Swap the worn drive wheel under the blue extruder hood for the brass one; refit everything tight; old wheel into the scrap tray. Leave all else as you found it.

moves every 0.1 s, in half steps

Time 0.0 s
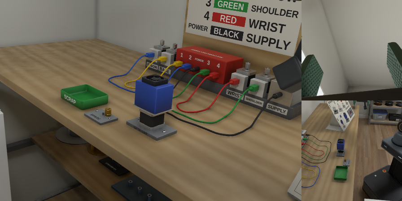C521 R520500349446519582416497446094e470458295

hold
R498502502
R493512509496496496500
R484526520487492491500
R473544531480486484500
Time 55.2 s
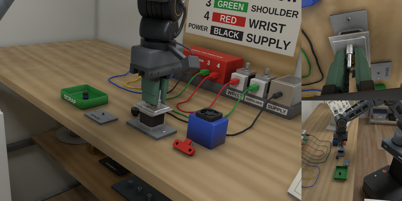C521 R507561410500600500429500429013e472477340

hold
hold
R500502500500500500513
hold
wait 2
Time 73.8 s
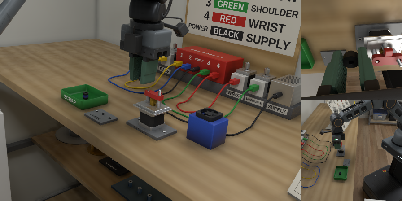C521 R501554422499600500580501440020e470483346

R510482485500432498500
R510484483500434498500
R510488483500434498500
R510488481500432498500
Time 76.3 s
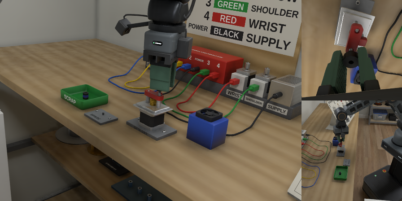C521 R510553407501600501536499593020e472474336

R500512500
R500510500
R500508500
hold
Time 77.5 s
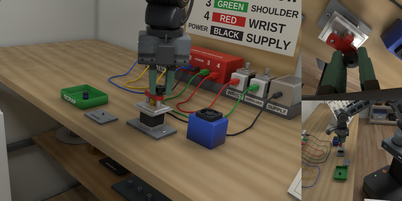C521 R509554406501600500600499493020e472474336

R496502502500608504500
R498502502502606504500
R498502504502608504500
R498502504502608504500
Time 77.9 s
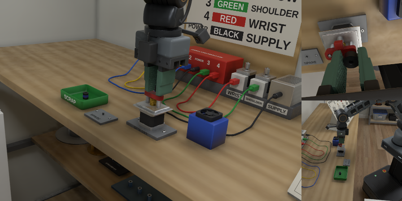C521 R509555406501600500563499423020e472474336

R498502504502608504500
R500502504502608504500
R500502504502608504500
R500502504502608504500
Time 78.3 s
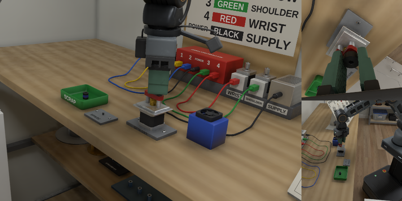C521 R509555407501600500486500401020e472474337

R502502504502608502500
R502502504502610502500
R502502504502606502500
R504502502502606504500
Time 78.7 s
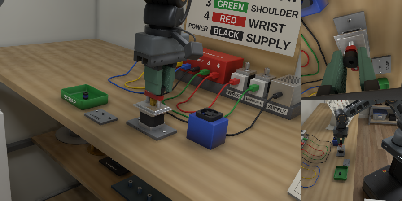C521 R509555408501600500418501443020e472475337

R504502502502608504500
R504502502502610502500
R504502500500602502510
R502502500500560502509
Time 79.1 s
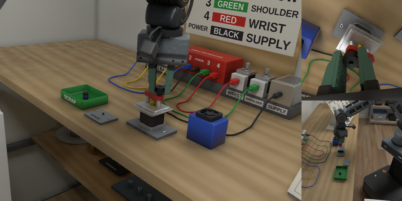C521 R510555408501600500401501516020e472475337

R500502500500520500500
R500502500
hold
hold
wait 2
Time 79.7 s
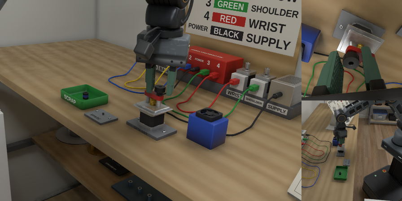C521 R510555408501600500402501519029e472475338

R500500500500454500500
R500500500500408498500
R500500500500392498500
R500498498500392498500
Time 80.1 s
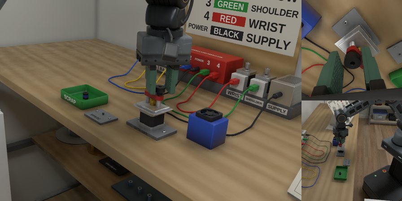C521 R510555408501600500406501465029e472475337

R500500498500394498500
R500500498500392498500
R500500500500394498500
R502500500500394498500
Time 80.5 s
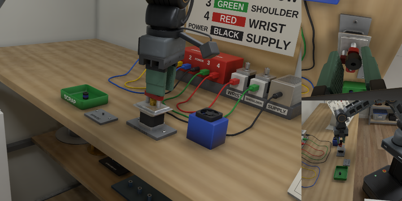C521 R510555408501600501462501408029e472475337

R500500500500392498500
R500500500498392496500
R500500498500390496500
R500500498500394498500
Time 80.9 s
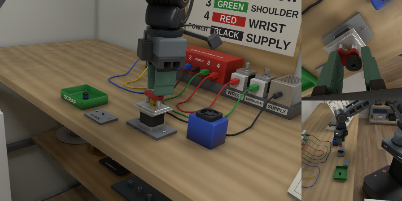C521 R510555407501600501543500409029e472475337

R500498500500394498500
R500498500500392498500
R500500500498392498500
R500500500498392496500
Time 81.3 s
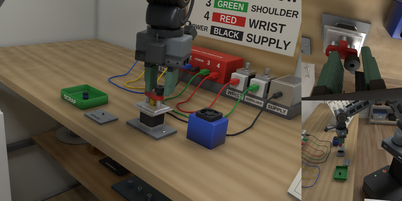C521 R510555407500600501595500469029e472475337

R500500500500392496500
R500500498500392498500
R500500498500392498500
R500500500500394498500
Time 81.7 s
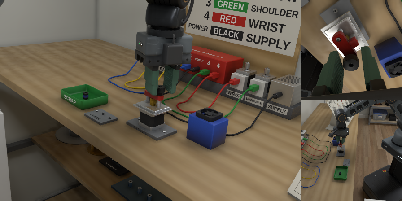C521 R510555407501600501587499549029e472475337

R500498500500392498500
R500500500500392498500
R500500498500394496500
R500500498500398496471
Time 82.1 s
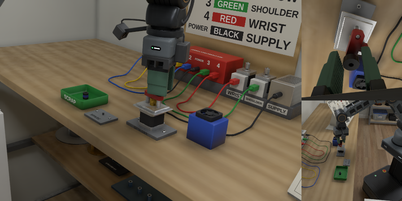C521 R510555407501600501524499597029e472475337

R500498500500432498500
R500500502500470500500
R500500500500488500500
R500500500500500500500
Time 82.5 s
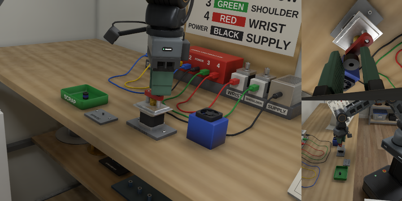C521 R510555407501600501490499600022e472475337

R500500500500542500500
R500500500500586502500
R500500500500606504500
R500500500500608504500
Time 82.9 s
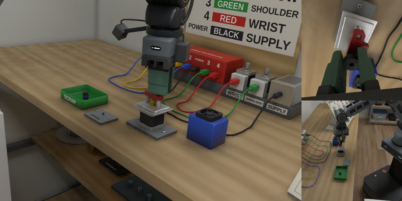C521 R510555407501600500542499591020e472475337

R500500500500608502500
R500500500500610502500
R500500500502610502500
R500500502502610502500
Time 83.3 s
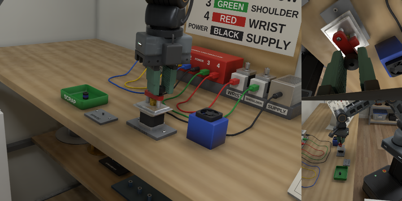C521 R510555407501600500596499529020e472475337

R500500502502610504500
R500500502502608504500
R502500502502608504500
R502500500502610504500
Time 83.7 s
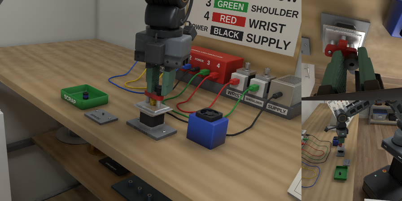C521 R510555407501600500586499449020e472475337

R502500500502610504500
R502500500502610504500
R502500502502610504500
R502500502502610504500
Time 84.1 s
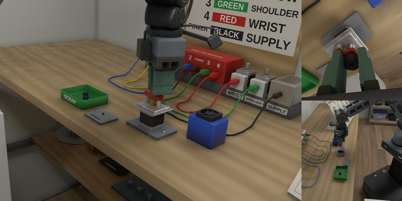C521 R509555407501600500519500402020e472475337

R502500500502608504500
R502500500502610502500
R502500500502610502500
R502500500502610502500
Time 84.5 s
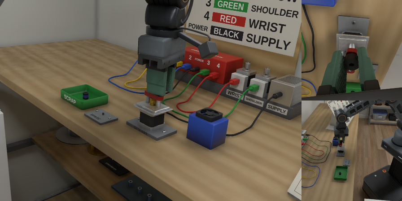C521 R510555407501600500440500420020e472475337

R502500500502610502500
R502500500502610502500
R502500500502608502500
R502500500502602502510
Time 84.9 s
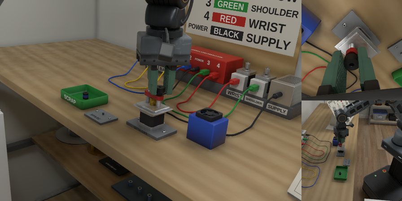C521 R510555407501600500400501491020e472475337

R502500500500562502509
R502500500500520502500
R500500500
hold
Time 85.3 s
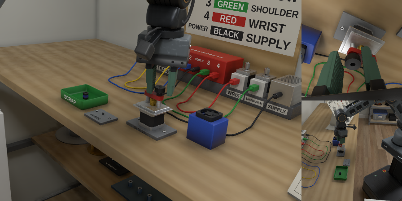C521 R510555407501600500402501519029e472475337

hold
hold
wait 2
R500500500500454498500
R500500500500410498500
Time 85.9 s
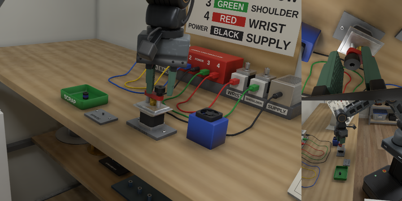C521 R510555407501600500400501505029e472475337

R500500500500394498500
R500500500500392498500
R500500500500394498500
R500500500500392498500
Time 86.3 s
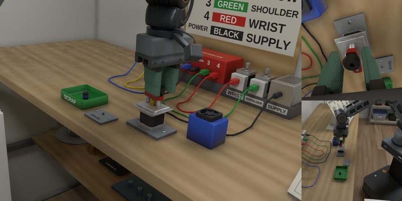C521 R510555407501600501428501431029e472475337

R502500500500390498500
R500500500500392498500
R500500500500394498500
R500500500500394496500
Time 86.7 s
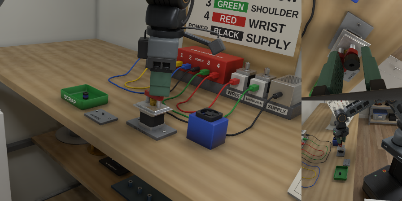C521 R510555407500600501502501400029e472475337

R500500500500392496500
R500500500500392498500
R500500500498392498500
R500500500498392498500
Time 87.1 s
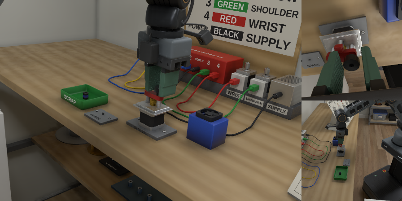C521 R510555407501600500575500434029e472475337

R500500500500392498500
R500500500500394498500
R500500500500392498500
R500500500500394498500
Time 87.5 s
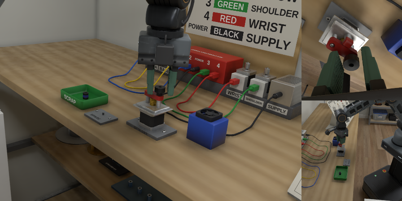C521 R510555407500600501599500511029e472475337

R500500500500394496500
R500498500500392496500
R500498500500392498500
R500500500500392498500
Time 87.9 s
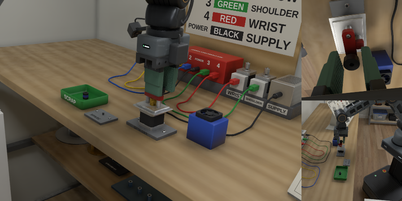C521 R510555407501600501560499580029e472475337

R500500500500394498500
R500500500500398498471
R500500500500434498500
R500500500500472498500
